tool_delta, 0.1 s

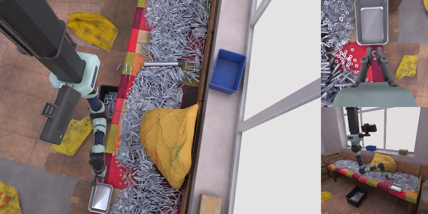R -357 1715 -57, -9 87 -49, -98 0 18, 12. Base. Camera 1835, 0 97 22, 100 0 0

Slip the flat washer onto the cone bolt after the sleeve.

R497500499500500500497 B500500500
